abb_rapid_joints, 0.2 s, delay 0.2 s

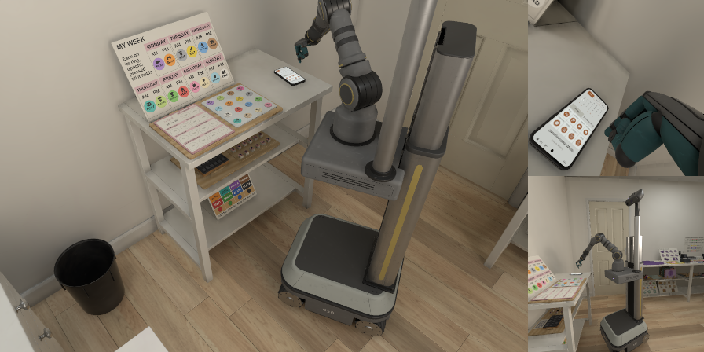R joints 39 38 -25 94 65 31 -73, 385 -423 78, 0 1 -100, 83 -56 -1, 0, tips 18 37 68, 15 39 104, 6 37 62. Torso joints 501. Base. Camera -86 1085 877, 29 -67 -68, -92 -39 -1
MoveAbsJ [38.7,38.1,-25.5,93.6,65.4,30.6,-73.1], vmax, fine, tool0;
g_MoveTo 0.0;
Set_thumb [17.7,37.3,67.6];
Set_index [14.8,39.4,104.4];
Set_middle [5.6,36.8,62.2];
Set_torso [501.5];
Set_base [0.0,0.0,0.0];

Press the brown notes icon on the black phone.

MoveAbsJ [38.9,41.1,-25.3,90.6,66.0,29.4,-71.4], vmax, fine, tool0;
Set_thumb [17.6,37.4,67.6];
Set_index [14.4,40.8,104.8];
Set_middle [5.1,36.7,62.4];
Set_base [-0.2,-0.1,0.0];
